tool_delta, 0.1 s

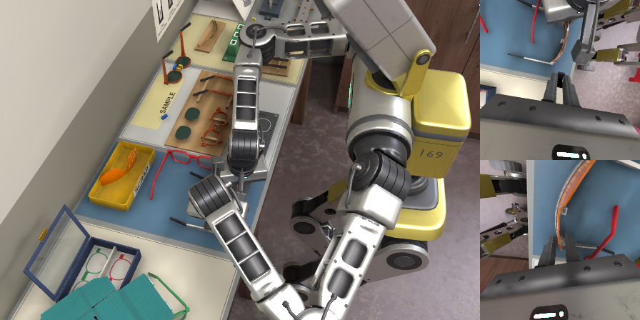R 6 1011 743, -4 98 17, -98 -1 -17, 18. L -27 919 595, 10 93 36, 96 0 -27, 12. Base. Camera 1040, 1 77 64, 100 -1 0

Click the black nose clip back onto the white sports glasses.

R500500499500509500500 L500500500500500500488 B500500500
